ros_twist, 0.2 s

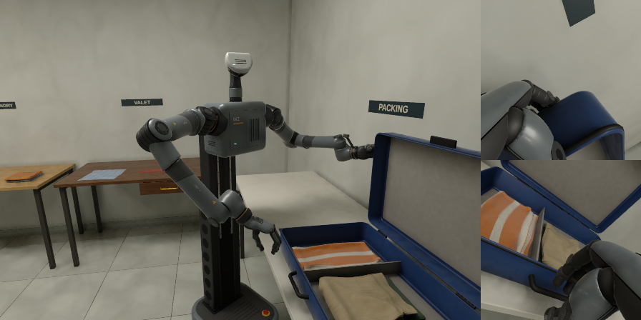R 457 -204 167, 13 10 -99, 78 60 17, 28, tips 17 25 124, 26 69 125, 6 69 125, -15 69 121. L 589 397 464, 75 -62 22, -63 -78 -3, 95, tips 17 9 123, 29 -103 125, 6 -102 125, -18 -102 121. Base. Camera 1067 -859 723, -73 64 -25, 66 75 -2

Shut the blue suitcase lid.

right_twist: {linear: {x: 0.000, y: 0.000, z: 0.000}, angular: {x: 0.00, y: 0.00, z: 0.00}}
right_gripper: {position: 0.028}
right_thumb: {thumb_x: 0.000, thumb_y: 0.000, thumb_z: 0.000}
right_index: {index_x: 0.000, index_y: 0.000, index_z: 0.000}
right_middle: {middle_x: 0.000, middle_y: 0.000, middle_z: 0.000}
right_ring: {ring_x: 0.000, ring_y: 0.000, ring_z: 0.000}
left_twist: {linear: {x: -0.039, y: -0.055, z: 0.006}, angular: {x: 0.14, y: -0.10, z: -0.08}}
left_gripper: {position: 0.095}
left_thumb: {thumb_x: 0.000, thumb_y: 0.000, thumb_z: 0.000}
left_index: {index_x: 0.000, index_y: 0.000, index_z: 0.000}
left_middle: {middle_x: 0.000, middle_y: 0.000, middle_z: 0.000}
left_ring: {ring_x: 0.000, ring_y: 0.000, ring_z: 0.000}
cmd_vel: {linear: {x: 0.000, y: 0.000}, angular: {z: 0.00}}
